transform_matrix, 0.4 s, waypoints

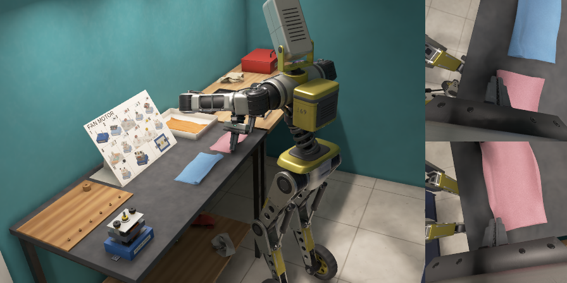R 334 -23 18, -11 40 -91, 94 35 4, 3. L 266 162 18, -12 40 -91, 93 35 3, 2. Base. Camera -991 1304 970, 68 -56 -47, -66 -75 -7
right matrix: -0.333 0.936 -0.114 0.334 0.847 0.351 0.400 -0.023 0.415 0.037 -0.909 0.018; gripper: 0.003
left matrix: -0.333 0.935 -0.123 0.266 0.844 0.354 0.403 0.162 0.420 0.031 -0.907 0.018; gripper: 0.002
base: 0.000 0.000 0.000

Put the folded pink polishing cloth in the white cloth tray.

right matrix: -0.329 0.937 -0.114 0.334 0.847 0.346 0.404 -0.023 0.418 0.037 -0.908 0.020; gripper: 0.005
left matrix: -0.330 0.937 -0.111 0.265 0.846 0.346 0.405 0.162 0.418 0.039 -0.908 0.022; gripper: 0.000
